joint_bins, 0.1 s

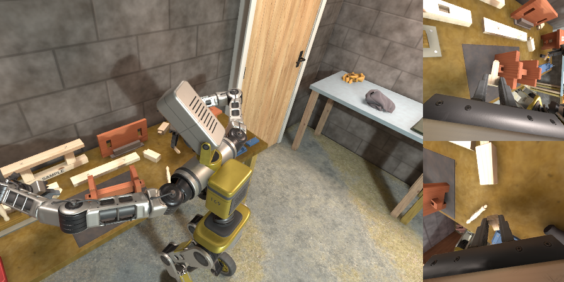R joints 111 58 -116 112 -62 65 25, 390 -176 115, -10 39 -91, 30 -86 -40, 23. L joints 111 62 -123 51 -33 91 -43, 488 431 176, 8 -65 -75, -49 -68 54, 23. Torso joints 356. Base. Camera -378 658 1084, 41 -65 -63, -80 -59 8

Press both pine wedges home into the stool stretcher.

126 135 129 141 121 115 128 0 130 126 127 128 128 131 145 1 128 128 128 128
